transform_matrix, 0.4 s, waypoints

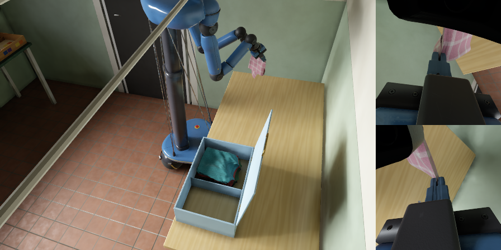R 519 -162 298, 54 3 -84, 84 5 54, 2. L 506 -35 296, 54 3 -84, -84 -5 -54, 2. Base. Camera -509 -1739 1469, 18 69 -70, 95 -32 -7
right matrix: -0.058 0.838 0.543 0.519 0.998 0.049 0.031 -0.162 -0.001 0.544 -0.839 0.298; gripper: 0.002
left matrix: 0.054 -0.838 0.544 0.506 -0.999 -0.045 0.030 -0.035 0.000 -0.544 -0.839 0.296; gripper: 0.002
base: 0.000 0.000 0.000

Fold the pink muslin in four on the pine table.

right matrix: 0.024 0.832 0.554 0.471 1.000 -0.020 -0.012 -0.171 0.001 0.555 -0.832 0.284
left matrix: -0.045 -0.832 0.553 0.464 -0.999 0.040 -0.021 -0.046 -0.004 -0.553 -0.833 0.279; gripper: 0.000
